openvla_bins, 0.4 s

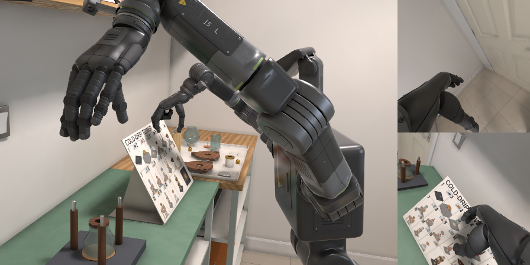R -106 -12 1445, -9 97 23, -97 -4 -22, 57, tips 15 11 124, 24 83 125, 7 83 125, -10 40 66, -22 39 60. L -145 -15 593, -6 97 23, 44 -18 88, 96, tips 15 12 123, 21 -106 124, 4 -106 125, -13 -107 122, -28 -104 102. Base. Camera 597, 6 -97 -23

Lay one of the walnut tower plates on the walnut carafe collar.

147 122 203 130 106 122 151 128 128 128 128 128 128 128 128 128 128 128 128 128 128 128 128 128 128 128 128 128 255 128 128 128 128 128 128 128 128 128 128 128 128 128 128 128 128 128 128
